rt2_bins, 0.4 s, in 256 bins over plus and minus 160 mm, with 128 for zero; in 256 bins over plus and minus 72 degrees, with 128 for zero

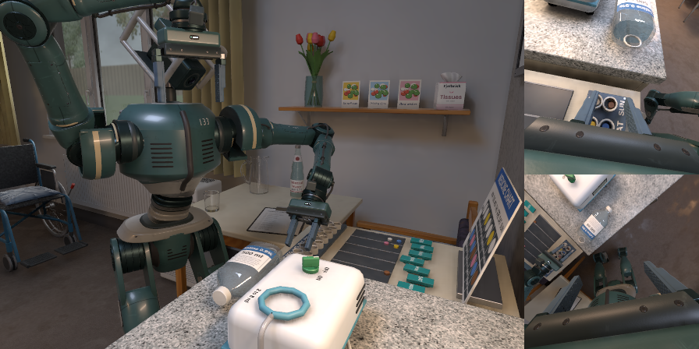R 347 -63 1284, 0 0 -100, 0 -100 0, 110. L 360 208 907, 33 -64 -69, -90 -43 -3, 46. Base. Camera 999 -333 1287, -81 54 -23, 56 83 0

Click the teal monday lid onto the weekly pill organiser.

0 128 128 128 128 128 128 0 128 127 118 128 128 128 149 128 128 128
